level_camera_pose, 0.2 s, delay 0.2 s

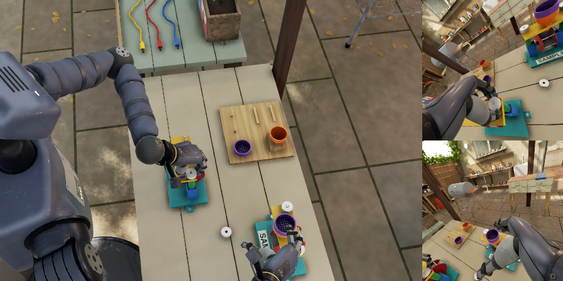R 164 1101 392, -25 64 72, 94 0 33, 96, tips 15 -12 123, 21 106 124, 4 106 125, -13 107 122, -28 104 102. L -28 1228 632, 1 100 -1, -87 0 -49, 25, tips 14 -26 124, 24 -66 125, 6 -66 125, -10 -40 66, -21 -39 60. Base. Camera 1403, 2 86 52, 100 -2 0
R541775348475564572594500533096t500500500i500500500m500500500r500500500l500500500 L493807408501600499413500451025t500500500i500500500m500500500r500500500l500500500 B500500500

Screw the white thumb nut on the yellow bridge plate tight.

L493807408500600500414500448007t502486496i499507498m500507497r500500495l502499495
